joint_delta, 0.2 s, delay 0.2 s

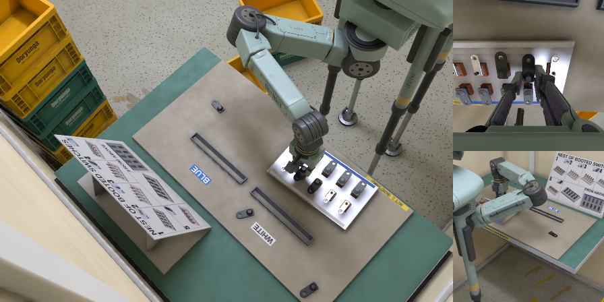R joints 55 110 -77 127 -67 88 72, 582 78 72, 0 0 -100, 2 -100 0, 22. Torso joints 617. Base. Camera 1084 375 1376, -27 -35 -90, -68 73 -8

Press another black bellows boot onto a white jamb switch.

R498498493503494495502490 B500500500
